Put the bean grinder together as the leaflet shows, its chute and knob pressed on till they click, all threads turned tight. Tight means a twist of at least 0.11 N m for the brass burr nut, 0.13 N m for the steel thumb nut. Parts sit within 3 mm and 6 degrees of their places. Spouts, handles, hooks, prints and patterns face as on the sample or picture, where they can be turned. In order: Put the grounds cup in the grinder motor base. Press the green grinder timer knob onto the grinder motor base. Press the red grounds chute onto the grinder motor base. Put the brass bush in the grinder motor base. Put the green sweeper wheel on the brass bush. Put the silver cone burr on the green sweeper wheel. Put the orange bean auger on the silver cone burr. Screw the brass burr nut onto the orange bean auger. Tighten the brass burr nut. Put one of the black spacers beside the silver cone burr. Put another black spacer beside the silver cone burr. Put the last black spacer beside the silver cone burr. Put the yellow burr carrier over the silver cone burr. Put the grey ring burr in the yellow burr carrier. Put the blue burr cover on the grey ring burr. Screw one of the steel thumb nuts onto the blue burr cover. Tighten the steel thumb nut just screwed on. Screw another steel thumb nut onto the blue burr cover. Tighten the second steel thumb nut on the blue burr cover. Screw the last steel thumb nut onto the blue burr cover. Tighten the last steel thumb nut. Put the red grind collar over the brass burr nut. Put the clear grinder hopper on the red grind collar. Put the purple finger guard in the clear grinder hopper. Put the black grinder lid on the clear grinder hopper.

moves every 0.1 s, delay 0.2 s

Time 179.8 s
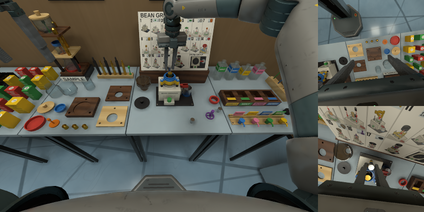C552 R514597392500600500593500536028e578518336 L396551336500600500400500499128e346517276

R501499499500423501500
R501499499500424501500
R502500499500424501500
R502499499500424500500e499511503
R501500498500424500500
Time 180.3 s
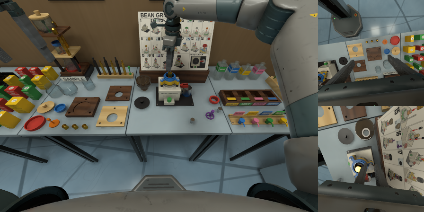C552 R514597392500600500524500597028e579522337 L396551336500600500400500499128e346517276

R500499499501424500500
R500499499501424500500
R501499499500425500500
R501499499500425500500
R501499499500425500500e498508502
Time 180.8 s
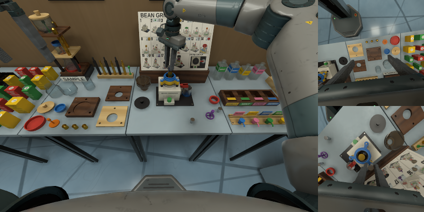C552 R514597392500600500427500568028e580527338 L396551336500600500400500499128e346517276

R501499499500424501500
R501499498500429500500
R501499498500440500500
R501499499500456500488
R501499499500474500500
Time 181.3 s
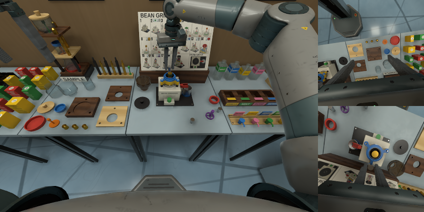C552 R514597392500600499406500466028e581531338 L396551336500600500400500499128e346517276

hold
hold
R500500499500506500493
R500500499500525500504
R500500499500545500500
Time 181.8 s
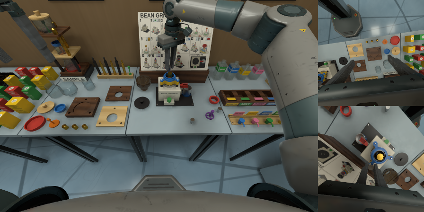C552 R514597392500600499416500446021e581531339 L396551336500600500400500499128e346517276

R500500499500561500500e497494499
R500500499500570500500
R500500499500574500500
R500500499500576500500
R500500499500576500500e496492499
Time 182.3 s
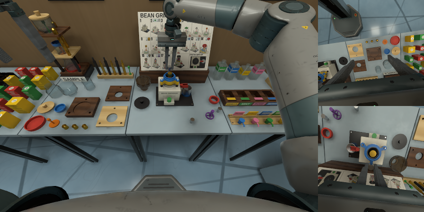C552 R514597392500600500402500520021e580529338 L396551336500600500400500499128e346517276

R500500499500576500500
R500500499500576500500
R500500499500576500500
R500500499499576500500e493490499
R500500499499576500500
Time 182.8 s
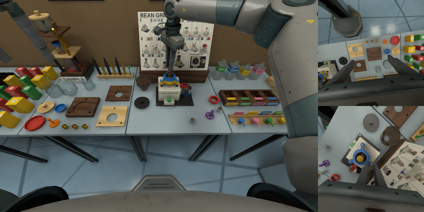C552 R514597392500600500469500595021e580525338 L396551336500600500400500499128e346517276

R500500499499577500500
R500500499500578500500
R500500499500579500500
R500500499500579500500
R500500498500579500500e491487498
